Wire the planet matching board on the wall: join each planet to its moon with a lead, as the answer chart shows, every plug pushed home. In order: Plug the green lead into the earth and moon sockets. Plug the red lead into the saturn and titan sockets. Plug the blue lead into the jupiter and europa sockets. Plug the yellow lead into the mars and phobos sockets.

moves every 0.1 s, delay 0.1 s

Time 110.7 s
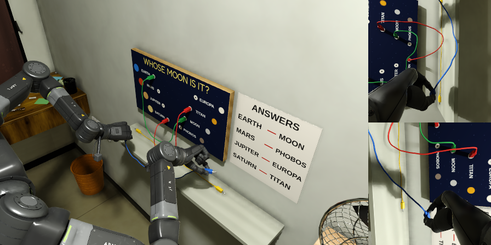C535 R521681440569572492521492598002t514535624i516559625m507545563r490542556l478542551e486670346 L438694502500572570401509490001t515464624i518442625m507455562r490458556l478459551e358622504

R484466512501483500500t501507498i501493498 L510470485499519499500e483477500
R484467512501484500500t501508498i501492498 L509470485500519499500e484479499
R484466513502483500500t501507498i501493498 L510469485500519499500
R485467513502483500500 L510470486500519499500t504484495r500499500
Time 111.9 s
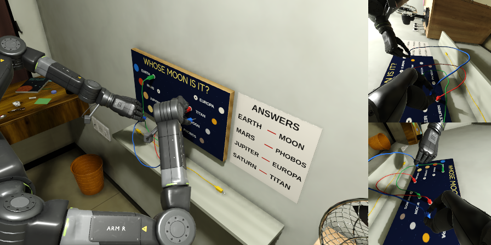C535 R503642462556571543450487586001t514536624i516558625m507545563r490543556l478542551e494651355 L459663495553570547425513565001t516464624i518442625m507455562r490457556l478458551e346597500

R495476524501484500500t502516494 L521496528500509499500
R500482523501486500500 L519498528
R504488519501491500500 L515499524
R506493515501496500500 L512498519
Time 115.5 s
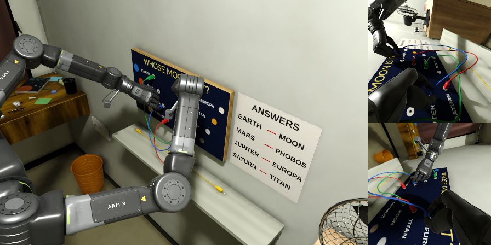C535 R507632479543573553433486573001t514536624i516558625m507545563r490543556l478542551e491639374 L473662514558570541432514572001t517464624i518442625m507455562r490457556l478458551e363595496

Rt502520493i503481492 L500499500t503481492i502520491
R502499501t503524490i505476489 L502499502t503476490i503524488e502502500
R504499502t503525490 L503500503i503525488e503505501
R505500503i505475489 L504500504t503475489e504505501
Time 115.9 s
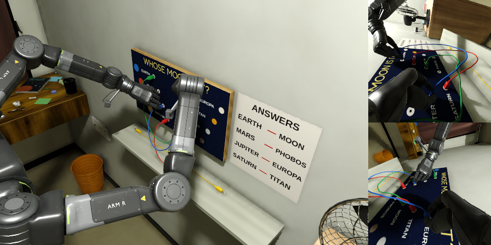C535 R507632479543573553433486573000t515536624i516558625m507545563r490543556l478542551e491639374 L473662514558570541432514572000t517464624i517443625m507455562r490457556l478458551e363595496

R506500504 L504500506e504505501
R507500505 L505499507e504505501
R508501506t502525489 L506500508e504506501
R510501507 L507500509e504506501
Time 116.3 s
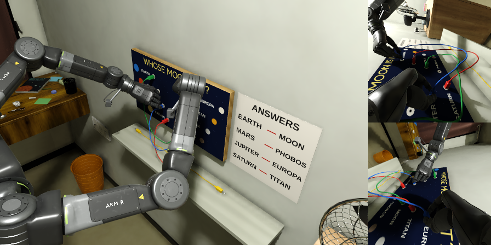C535 R508632480543573553433486573000t516536624i516557625m507545563r490543556l478542551e490639375 L474661515558570541432514572000t518464624i516443625m507455562r490457556l478458551e364597497

R510501507 L507501509e504505501
L505501508500499500500e503503500
Lt501475490e502502500
hold
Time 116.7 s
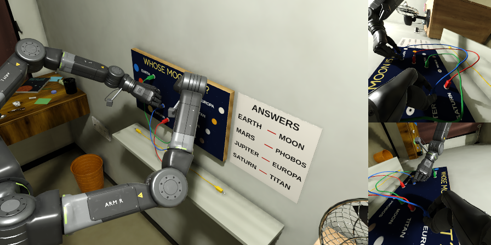C535 R509632481543573553433486573000t516536624i516557625m507545563r490543556l478542551e490638377 L475662516558571541432514572000t518464624i516443625m507455562r490457556l478458551e365598497

hold
R505501501t499518494i503483493 L502501505t500482493i503517493
R502501499t500505498i501495498 L501501503t500495498i501505498
Rt500499500i500501500 L501500503t500501500i500499500
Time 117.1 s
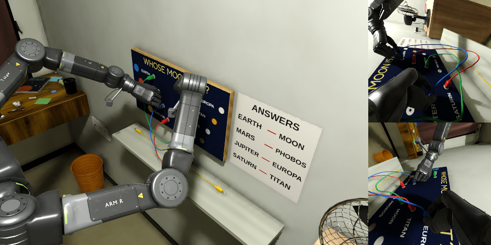C535 R509632480543573553433486573001t516536624i516558625m507545563r490543556l478542551e490638376 L475662516558571541432514572001t518465624i516443625m507455562r490457556l478458551e365598497

Rt501499500i500501500 L501500503i500499500
R501500499t500498500i499501500 L500500502t500502500i500499500
R498499496t500497500i500501500 L497499498t500502500i500499500
R490498488t500495500i500504500m500500502r500499502l500499501 L489496489t499506500i499496500m500500502r500501502l500501501
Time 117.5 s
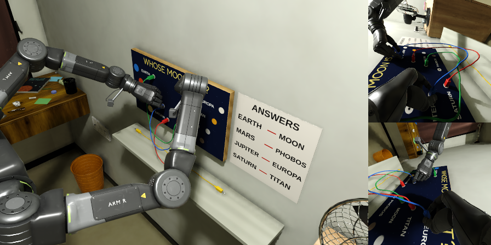C535 R510633481543573553433486573004t516534624i515561625m507545563r490543556l478542551e491639376 L475662517558571541431514571005t518467624i516439625m507455562r490457556l478458551e364598497

R483499479500501500500t500495500i500504499m500498504r500498503l501498503 L481494480t498505500i499495500m500501505r500503503l500502504
R480504471500507500500t499497500m499499507r500497505l501498506 L475493472500496500500m500503506r500502506l500501503
R482511467500513500500i500501500m499500504r500499506l500500504 L473496469500492500500t498501500i500499500m500500505r500500504l501501505
R488520467500517500500m500500502r500499504l500500502 L471501472500486501500m500500504r500500503
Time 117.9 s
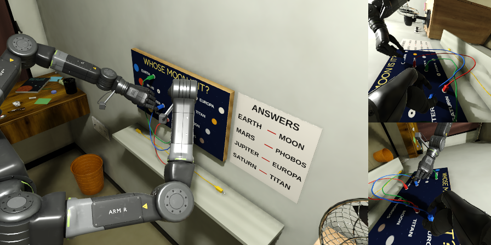C535 R504634472547573550438486577010t516529624i515566625m506543569r490540561l479539555e493642369 L468661509556570543429514569011t516472624i515434625m507457568r490460561l478460554e357595498

R495528470500519500500m500500502r500500504l500500502e504516469 L469507478500482501500m499499504r500500502l500500503
R501533474500520500500r500500502 L469514489500480501500m499500502r500500502l500500502
R504534477499520499500m500500502r500500502 L470520499500480500500m500500502r500500502l500500502e480524512
R506535481499519499500m500500502l501500501 L473523507500480500500m500500502r500500502e484535514
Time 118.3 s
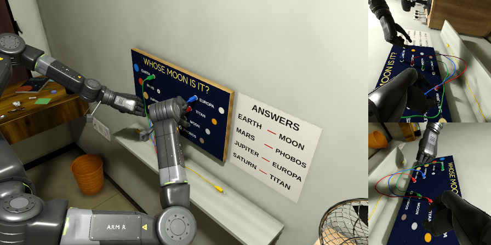C535 R503646459559572536461486591011t515529624i516566625m506543571r490540565l478540558e494649355 L454665502543571556414514549012t515472624i515434625m506456572r490459564l478460558e347594499

R508536484499519499500m500500502 L475525512500480501500m500500502e488540513
R510537485500520500500m500500502l500500501 L478526516501480501500m500500502r500501501e494538510
R512536486500520500500m500500502 L481526519501479500500e500530507
R513537487500520499500 L484526521501479500500r500500501e507520504
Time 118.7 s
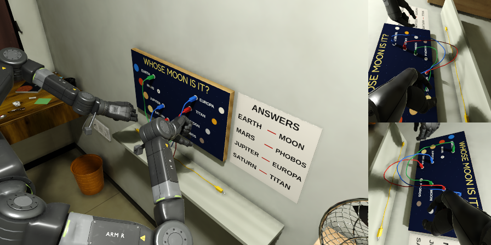C535 R507661452567572518488487598011t515529624i516566625m506543573r490540566l479539559e492658350 L444676508525571566403513522011t515472624i515434625m506457574r490460566l478460559e341609505

R515538489499520499500 L486527522500480500500
R516538491499520499500 L489527523500480501500
R516537493499520499500 L492526525501479501500
R517538494499519499500 L495526526501480500500
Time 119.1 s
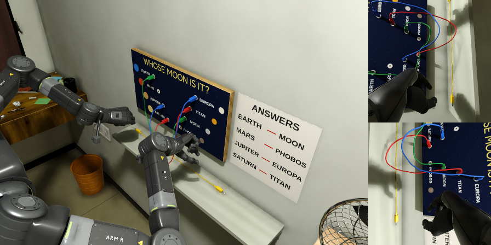C535 R514677447570572497517488598011t515529624i516566625m506543574r490540566l478540559e488666351 L438687518504571570401512493011t515472624i515434625m506457574r490460566l478460559e345618506

R518538495500519499500 L496526527501480500500
R519537497500520499500 L499525529501480500500e526516497
R520537500500520499500 L502524529500480501500e530516495
R522536503500520499500 L506524530500479501500e535517492
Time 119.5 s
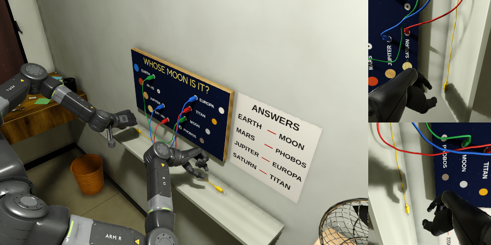C535 R521693445567571477543488589011t515529624i516566625m506543574r490540566l478540559e483673356 L436698530483570569407512465011t515472624i515434625m506457574r490460566l478460559e354625505

R523536505500519499500 L509524529501479500500
R523532508500518499500 L514522528501480500500
R522529511500517499500 L517520526501482500500
R519520512500512499500 L517515521500487500500
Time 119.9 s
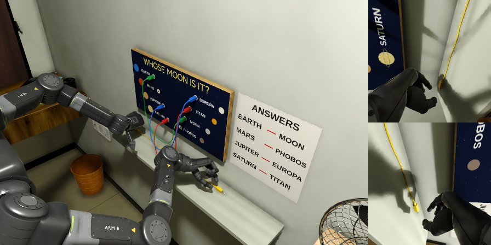C535 R531708447558570460566488574011t515529624i516565625m506543574r490540566l478540559e477676368 L440709542463570561422511439011t515472624i515434625m506457574r490460566l478460559e369634501

R515512512500507499500 L515511515500492500500
R508505507 L509505508
hold
hold
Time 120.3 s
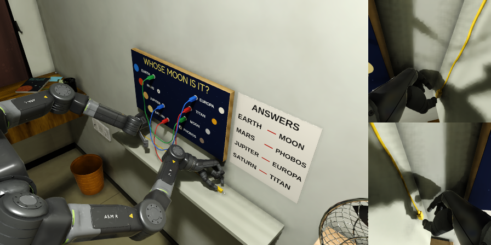C535 R536713451555570454573488568011t515529624i516565625m506543574r490540566l478540559e473674380 L445713548456570556428511431011t515472624i515434625m506457574r490460566l478460559e380641495

R499499499
R500501500500500501500 L500500500500500500500
R499506500498500503500 L500505499498500502500
R499510500496500505500 L500509497496500504500
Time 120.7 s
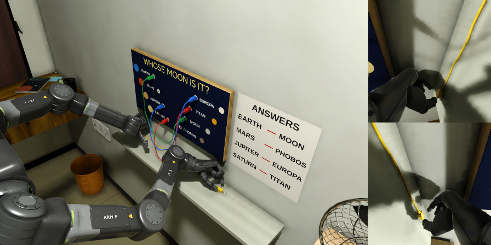C535 R536713451554570454572488568011t515529624i516565625m506543574r490540566l478540559e473674380 L445713548456570557428511431011t515472624i515434625m506457574r490460566l478460559e380641495

R499511500496499504500 L500510497
R499508500 L500508498499500501500
R499504499500500501500 L499505499
hold
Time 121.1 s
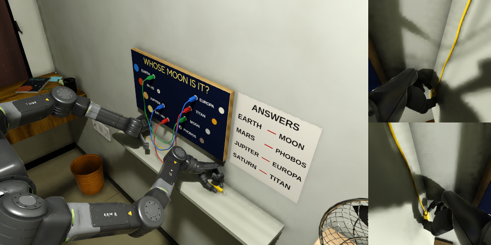C535 R535718451552570451572495569010t515529624i516565625m506543574r490540566l478540559e471674382 L445718547454570554428506431011t515472624i515434625m506457574r490460566l478460559e381644493

hold
Rt501501501i500498500 Lt500498500i500502500
Rt501503500i500496500 Lt500496500i500505500
Rt501504500
Rt501505500i500496500 Lt501496500i501505500
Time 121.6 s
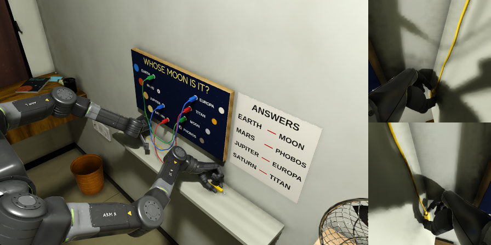C535 R535718451551571451573495569009t514530624i516564625m506543574r490540566l478540559e471674382 L445718547454570554428506431009t514470624i515436625m506457574r490460566l478460559e382644493

Ri500496500 Lt501496500i501505500
Rt501504500i500496500 Lt501496500i501505500
Rt501505500i500495500 Lt501498500i499500500
Rt501503499i500497499 Lt501494498i500506498m500500499r500500499
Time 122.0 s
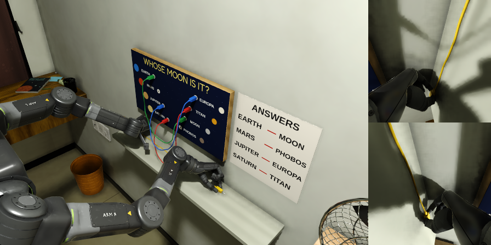C535 R535718451551571451573495569003t514533625i516560626m506543574r490540566l478540559e471674382 L445718547454570554428506431003t514467624i516441626m506457574r490460566l478460559e382644493

Rt502509497i502491497m500500498r500500498l501500499 Lt502489497i502511496m500500497r500500497l501500498
Rt503515494i503486494m500500497r500500497l501500497 Lt501493498i501508497
R499498499t502510497i501492497m500500497r500500497 L499497498m500500497r500500497l501500497
R493492499500497500500t501507498i500494498m500500497r500500497l501500498 L498490494500503500500m500500497r500500497e496489505
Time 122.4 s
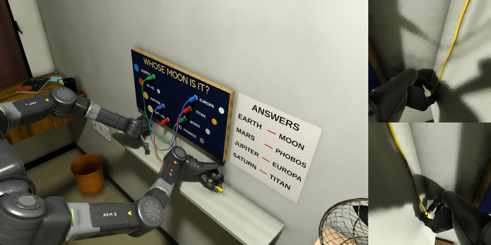C535 R535718451551571451573495569001t514535624i516558625m506543572r490540564l479540558e471674382 L445718547454570554428506431001t515466624i516442625m506456572r490460564l479460558e382644493

R485484498500493500500m500500497r500500497l500500498 L496480488500506500500m500500497l500500498
R475479496500488500500i501493498m500500497r500500497l500500498 L492472481500512501500m500500497r500500497l500500498
R466478495499484500500i501492497m500500497r500500497l500500498 L489469474500517501500t501492498m500500497l500500498
R461479495499481500500t502509498i502490497m500500497r500501497l500501498e511506469 L488468470500519501500t501491497i501509497m500500497r500500497l500499498
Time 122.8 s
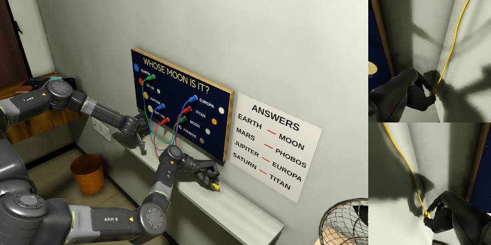C535 R530713451555571456566495575001t514535624i516559625m507543569r490540561l479540555e474676376 L444711543459570558422506438002t515466624i516442625m507456569r491460561l479460555e376637498

R459480496499480500500t502511497i502489496m500500497l500501498 L488468469500519501500t501489496i502511496m500500497l500499498
R460482497499480500500t502513496i502488496m500500497l500501498 L489467468500520501500t501487496i502512496m500500497r499499498l500499498e468472510
R460481500499480500500t502515495i502486495r499501498 L490467469499520501500t502486495i503514495
R460482502499480500500t502516494i503485494m500501498l500501499 L491467469499520501500t502485495i503516494m500499498l500499499
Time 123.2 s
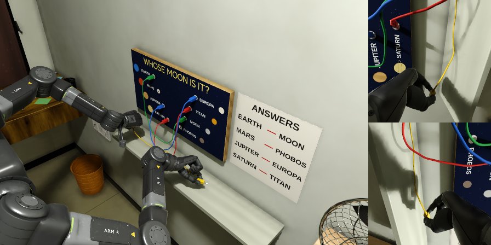C535 R514705450566570473543495590001t515535624i516558625m507544565r490541558l478541552e477678363 L440698531476570568408505462001t514465624i516443625m507456565r490460558l479459552e361626504

R461481503499480501500r500501499l500501499 L492467470500520501500r500499499
R462481504499480501500i502484494r500502499 L494466471500520501500
R462480506499480500500 L495465471500520501500r500499499e473476499
R463481508499481500500 L497465472500520501500
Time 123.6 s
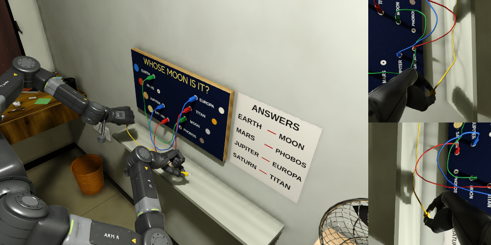C535 R498697452571570492515497599001t514536624i517558625m507545563r490542556l478542551e479678358 L437685519495570572401504490001t514465624i517443625m507455563r490459557l478458551e348617506

R464480511499481500500t502513496i502487495 L499464472500520501500
R465480513499480500500t502511497i502488496 L502464473499520501500
R467480515499480501500t501506499i501493498 L504463475499520501500
R469481518500480501500t502507498e506487512 L507464476500520501500
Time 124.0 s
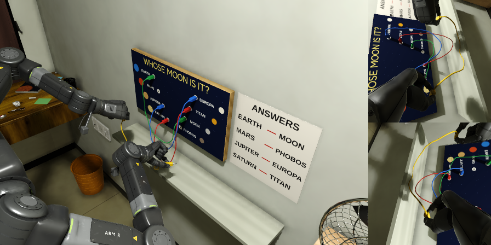C535 R483690458571570511487498599001t514535624i516558625m507545563r490543556l478542551e481675359 L438671507515570570402503519001t514465624i517443625m507455563r490458556l478458551e338608504

R472481521500481501500t502509497i502491497 L510464478500519501500
R477481526500481500500t502511496i502489496 L516465481500519501500e498477492
R483482529499480500500t502513496i502487495 L521467487500520501500e503478492
R496487529499481500500t502514495i502486494 L524475498500519501500e508486495
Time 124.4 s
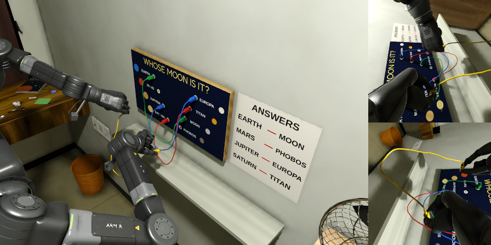C535 R471682468565570529460499592001t515535624i516558625m507545563r490543556l478542551e483670365 L442656498533570563411501545001t514465624i517443625m507455563r490458556l478458551e334599501

R507491528500483501500t502516494i502485494 L526482508499517501500e513494498
R518494526500485501500 L528487516499515500500e515508504
R526495524500487501500 L528492523500513500500e517525510
R532495522500490500500 L525496528500511500500e518534512
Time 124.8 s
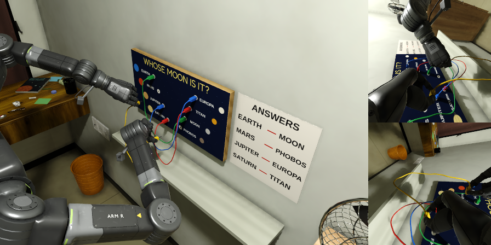C535 R472678481556571543438500579001t515535624i516558625m507545563r490543556l478542551e485662371 L454648500547571553424501566001t514465624i517443625m507455563r490458556l478458551e339596500

R533496519 L521498529t503485495r500499499
R530497515 L517497527
R523498510 L513498521501501499500t503486496i501513495
R516498505t502511496i502489496 L508498514t503488496i501512495
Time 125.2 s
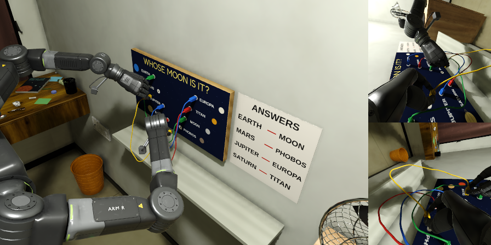C535 R485677490551571548432500573001t515535624i516558625m507545563r490543556l478542551e486656375 L464647512551571548431501573001t515465624i517443625m507455563r490457556l478458551e347607504

R508498502t501506498i501494498 L504498506t501489497i501511496
Lt501493498i501507498
hold
Rr500500501 Lr500500501
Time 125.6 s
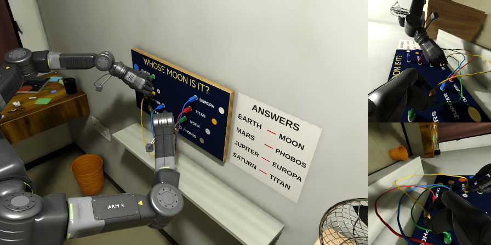C535 R490677491551571548432500573002t514535624i516558625m507545563r490543556l478542551e486655376 L466647517552571548432501573002t515466624i516443625m507455563r490457556l478458551e349609504

hold
hold
hold
hold
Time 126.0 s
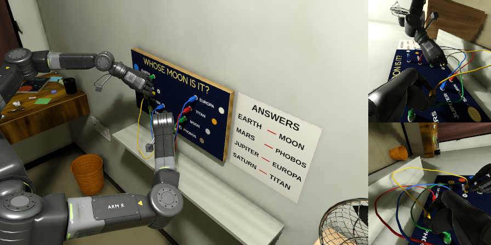C535 R489677491552571548432500573002t515535624i516558625m507545563r490543557l478542551e486655376 L466647517552571548432501573002t515466624i516442625m507455563r490457557l478458551e349609504

hold
hold
hold
hold
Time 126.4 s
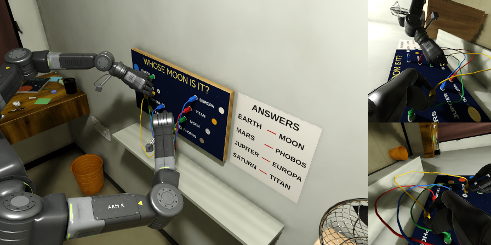C535 R489677491552571548432500573002t515535624i516558625m507545563r490543557l478542551e486655376 L466647517552571548432501573002t515466624i516442625m507455563r490457557l478458551e349609504

hold
Rt501508498i501493498m500500501l501500501 Lt501492498i502509497m500500501
R501499500500499501500t502511497i502490497 L500499499499501501500t501489497i502511496
R502499501499498501500m500501500r500500499 L500498500499502502500i502512496m499500500r500500499
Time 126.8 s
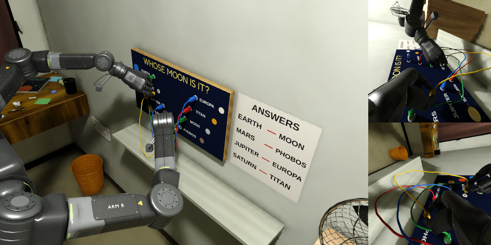C535 R489677491552571548432500573002t514535624i516558625m507545563r490543557l478542551e486655376 L466647517552571548432501573002t515466624i516442625m507455563r490457557l478458551e349609504

R503499502499498501500l500500499 L502498501499502502500m500500499
R503499503m500500499 L504498502
R504499503 L504499502
R505499503 L504499502
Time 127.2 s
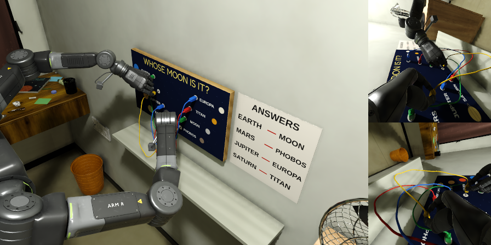C535 R490677493549572548430500571001t515535624i517558625m507545563r490543556l478542551e485654378 L467647518552572546433501574002t515466624i517443625m507455563r490458556l478458551e351610504

R504499502 L504498502
R504499503 L504498503
R505499503t501512497i501488496 L505499504t501487496i501513495
R506499504t501514495i502486494 L505500504t501485495i502515494
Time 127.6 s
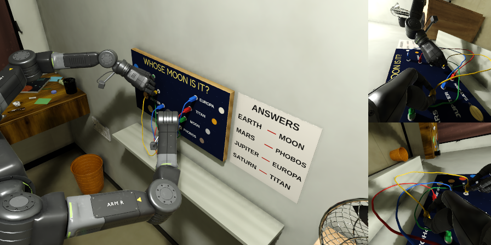C535 R492677494549572548430500571001t516535624i517558625m507545563r490543556l478542551e485654379 L468646519552572546433501574002t515466624i517443625m507455563r490458556l478458551e353611504

R507500504t501517494i502483493 L506501505t502482494i503518493
R507500504t501520492i503481492 L505500505t502480493i504520492
R508500504t501522491i503479491 L505500506t502477491i504522490
R509500505t502525490i505477490 L506500507t502475490i503525489
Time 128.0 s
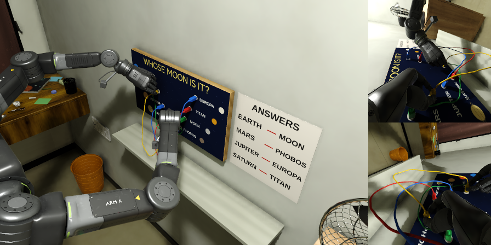C535 R493677495549572548430500571001t516536624i516558625m507545563r490543556l478542551e484653381 L470647520552572546433500575001t516465624i518443625m507455563r490458556l478458551e355612504

R508501505t501524490i500476489 L507501507i501525488
R508502506 L507501508
hold
L505501507
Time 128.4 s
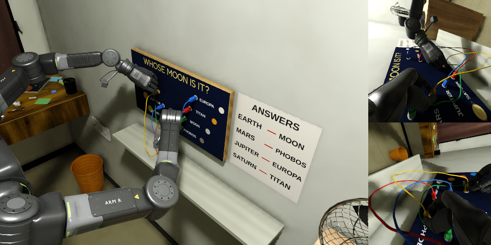C535 R494677496549572548430500571000t517537624i517558625m507545563r490543556l478542551e484653382 L471647521552573545434501575001t517465624i516444625m507455563r490458556l478458551e357613503

hold
hold
hold
R505501502t501522491i503477490l500500501 L502501505t500476490i504523489e499497500
R503501500t500512496i501487495m500500503r500498502l500500502 L500501503t499486495i502513495m500500503r500500503l501501502e495496500
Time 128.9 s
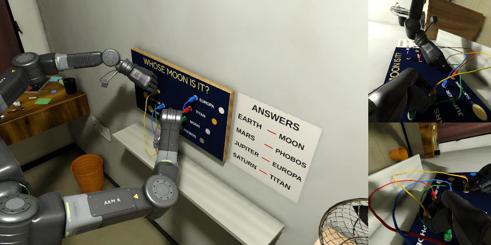C535 R494677496549572548430500571000t517536624i517558625m507545563r490543556l478542551e483653382 L471647521552573545434501575001t517465624i516444625m507455563r490458556l478458551e357613503

R502501500t499499499i499500499m500497506r500498507l501498506 L500501502t498500499i499499499m500503506r500501504l501501503e497496500
Rt499492500i499507500m499500507l501498505 Lt498507500i498492500m500500507r500502508l500502505
R503500500t499492501i499508501m499500505r500499504l500499503 Lt499507500i499491500m500500505r500501504l500501503
R500499498t499492501i499507501m500500503r500500502l500500502 L499499499t499507501i499492500m500500503
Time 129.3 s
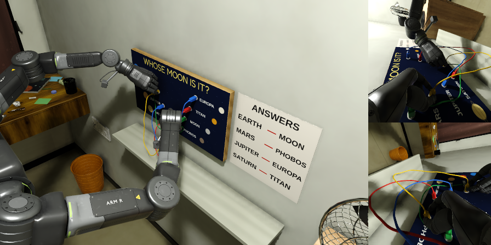C535 R495678496549572548430500571003t516534623i516560625m507543568r490541562l479540556e484653381 L471647521552572546433500574003t516467624i516440625m507457568r490459561l479460554e356612503

R491497489t499495501i499502500m500500502r500500502 L490497490t499505500i500497500m499500502r500500502l500500502
R482496479m500500502r500500502l500500502 L479495482t499503500i500501500m499500502r500501503
R476496468t499500500i500499500m500500502r500500502 L468495477t500499500m500500502r500500502
R474497461t500502500m500500502r500500502 L460496475m500500502r500500502l500500502e461491501
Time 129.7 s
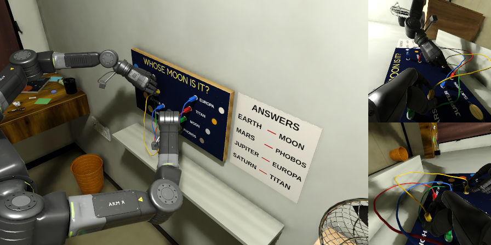C535 R492677493550572548430500572014t515526625i515566625m506544572r490541564l478540558e486654377 L467647519552572546433501574014t515474624i515433625m506456572r490460565l478460557e351610504

R476498456m500500502 L455498477m500500502e454493499
R479500453t501502500l501499501 L453500480e453500498
R484502455 L456502485l501501501e457505497
R487502461 L462502489e463507496
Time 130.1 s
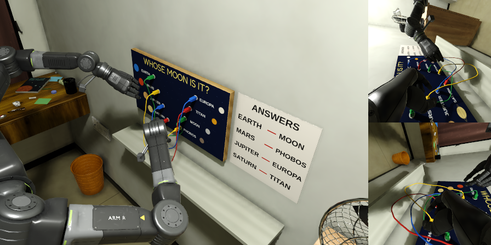C535 R482677476550572549430500572012t515528625i515566626m506543574r490540566l478540559e490658363 L449646510552572546433501574012t515472624i515435625m506457574r490460566l478460559e333608504

R489501470 L470501490e470504495
R491501478 L479500491
R495500487 L488500494
hold
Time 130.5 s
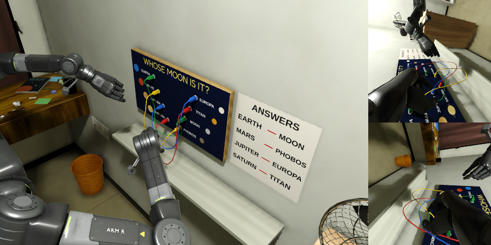C535 R477677463550572549430500572011t515528625i515566626m506543574r490540566l479539559e491660351 L436647506552572546433501574012t515472624i515435625m506457574r490460567l479461560e320610502

hold
hold
hold
hold
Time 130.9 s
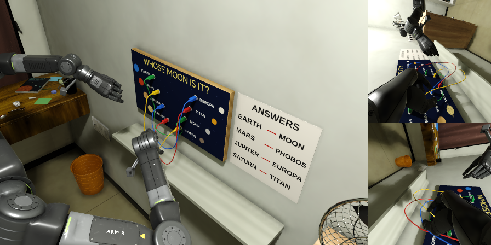C535 R476678462550572548430500572011t515528625i515566626m506543574r490540566l479539559e491660350 L435647505552572546433501574012t515472624i515435625m506457574r490460567l479461560e319610502

hold
hold
hold
hold
